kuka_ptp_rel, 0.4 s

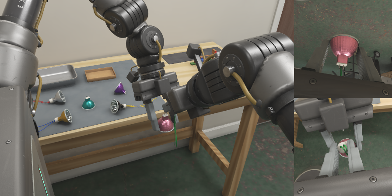R joints 96 -11 -73 82 -61 8 87, 425 264 212, -12 70 -70, 98 18 0, 16. L joints -26 135 10 129 -17 25 -99, 422 286 146, 9 -49 -87, 99 17 0, 49. Torso joints 615. Camera 176 -202 584, 31 77 -55, 93 -36 1

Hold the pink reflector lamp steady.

R: PTP_REL {A1 -1.22, A2 -1.83, A3 -1.26, A4 -1.70, A5 1.12, A6 -1.49, A7 -0.58}
R: GRIP(0.4)
L: PTP_REL {A1 0.00, A2 -0.05, A3 -0.06, A4 -0.04, A5 -0.01, A6 0.04, A7 -0.07}
L: GRIP(39.2)
